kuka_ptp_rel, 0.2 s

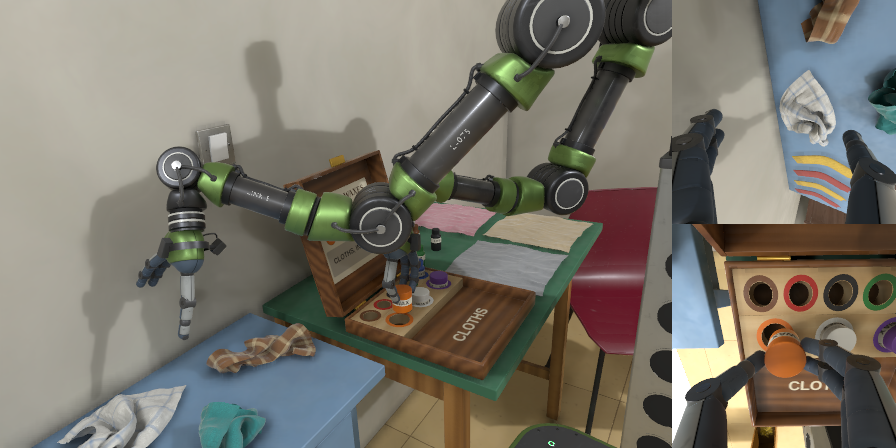R joints -57 20 89 27 -79 137, 337 271 875, 0 0 -100, 21 -98 0, 35, tips 0 -27 145, 12 26 146, -12 26 147. L joints 41 37 77 -30 -115 -46, 532 686 973, 33 34 -88, -94 6 -33, 126, tips 0 75 145, 12 -74 147, -12 -74 147. Torso joints 625. Base. Camera -220 948 1357, 69 -63 -34, -70 -71 -10

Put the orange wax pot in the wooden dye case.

R: PTP_REL {A1 -0.29, A2 0.57, A3 -1.74, A4 -0.02, A5 1.17, A6 -0.30}
R: GRIP(20.7)
